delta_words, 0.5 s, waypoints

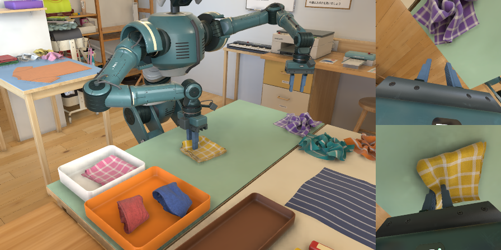R 13 551 1006, 3 100 -3, 63 -4 -78, 15. L 467 446 1314, -1 100 0, -100 -1 7, 35. Base. Camera 565, 0 42 91, 100 1 0

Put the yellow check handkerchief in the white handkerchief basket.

R right 4 down 3 near 5 tipaway 1 close 10 L right 0 B500500500
